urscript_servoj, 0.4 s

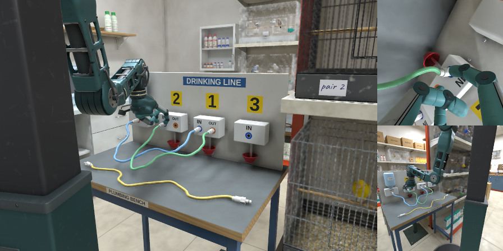R joints -1 9 103 -1 -108 23, 525 -39 996, 64 -27 -72, 66 -28 69, 38, tips 0 30 107, 22 13 153, -23 13 152. Torso joints 845. Base. Camera -443 -371 1236, 95 21 -24, 21 -98 -2
servoj([-0.0091, 0.1575, 1.7911, -0.0262, -1.8875, 0.4022])
rq_move(190)
set_thumb([0.000, 0.030, 0.107])
set_index([0.022, 0.013, 0.153])
set_middle([-0.023, 0.013, 0.152])
set_torso([0.845])
set_base([0.000, 0.000, 0.0000])

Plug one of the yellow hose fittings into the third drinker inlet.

servoj([0.0501, 0.0249, 1.9942, -0.0428, -1.9502, 0.6078])
set_index([0.022, 0.013, 0.152])
set_middle([-0.022, 0.013, 0.153])
set_base([0.000, 0.000, 0.0003])
